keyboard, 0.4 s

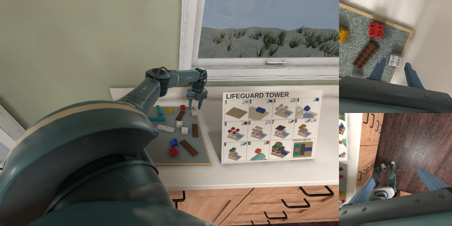R 445 32 -123, 0 100 0, 54 0 -84, 110. L 157 441 639, 0 100 0, 99 0 10, 48. Base. Head 57 37. Camera 498, 0 60 80, 100 0 0

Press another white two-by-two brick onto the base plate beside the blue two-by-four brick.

L> d1 f19 s3
